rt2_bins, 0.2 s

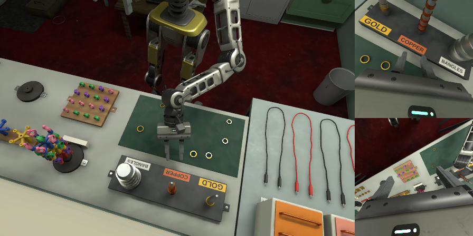R 402 35 401, 0 0 -100, 0 100 0, 110. L 603 364 53, 60 38 -71, 53 -84 0, 36. Base. Camera 799 484 759, -42 -24 -88, -51 86 1

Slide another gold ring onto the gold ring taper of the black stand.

0 128 128 128 128 128 128 0 120 93 128 128 128 123 172 128 128 128
